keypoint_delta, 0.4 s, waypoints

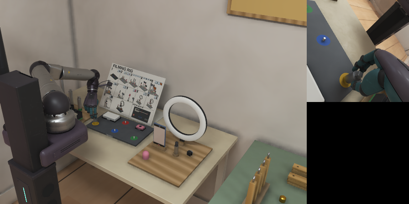R -327 970 1628, 0 100 0, -2 0 -100, 18, tips 12 29 125, 24 63 126, 5 61 125, -10 42 56, -22 42 51. Base. Camera 1781, 1 47 88, 100 -2 0

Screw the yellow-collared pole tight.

R502498500501500511501500490t502495500i500505500m501508500r500498506l500499503 B500500500
